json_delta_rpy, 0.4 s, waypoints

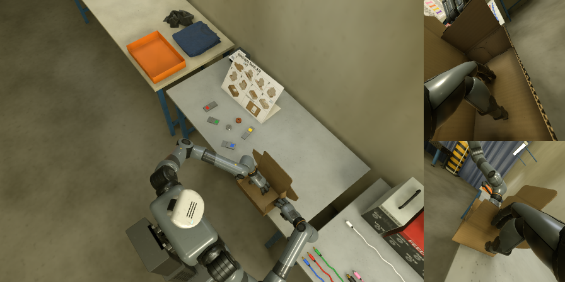R 509 -170 917, 6 44 -90, 13 89 44, 43, tips 17 18 124, 26 76 124, 6 78 125, -15 76 121. L 523 15 819, 1 -2 -100, -26 96 -2, 82, tips 17 3 124, 28 -96 125, 6 -96 125, -17 -97 121. Base. Camera 24 -288 2438, 26 39 -88, 80 -59 -3

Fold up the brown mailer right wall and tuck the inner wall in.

{"right": {"position": {"x": 0.4, "y": 10.6, "z": 1.9}, "rotation": {"roll": 3.3, "pitch": -1.0, "yaw": 2.3}, "thumb": {"thumb_x": 0.3, "thumb_y": 0.1, "thumb_z": -0.2}, "index": {"index_x": -0.4, "index_y": 0.3, "index_z": 0.0}, "middle": {"middle_x": 0.0, "middle_y": -1.0, "middle_z": 0.1}, "ring": {"ring_x": -0.4, "ring_y": 0.3, "ring_z": 0.0}}, "left": {"position": {"x": 0.0, "y": 0.1, "z": -0.7}, "rotation": {"roll": 0.0, "pitch": 0.1, "yaw": 0.0}, "grip": 0.87, "thumb": {"thumb_x": 0.0, "thumb_y": 1.2, "thumb_z": -1.0}, "index": {"index_x": -0.2, "index_y": 0.8, "index_z": 0.0}, "middle": {"middle_x": 0.0, "middle_y": -1.1, "middle_z": 0.0}, "ring": {"ring_x": -0.2, "ring_y": 0.2, "ring_z": 0.0}}}
